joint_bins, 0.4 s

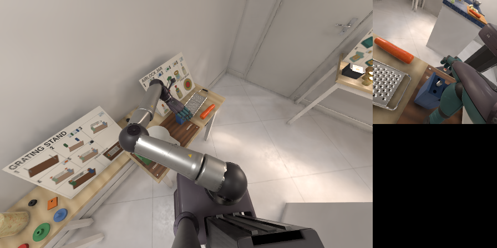R joints -62 80 -76 74 40 92 129, 528 132 114, 15 -13 -98, -66 -75 0, 96, tips 15 -35 108, 21 129 107, 4 128 110, -12 128 107, -31 122 87. Torso joints 697. Base. Camera 11 149 778, 53 -6 -84, -10 -99 0

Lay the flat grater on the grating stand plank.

132 120 123 124 119 133 118 255 128 128 128 128 128 128 128 129 127 128 129 127 128 129 127 128 128 128 128
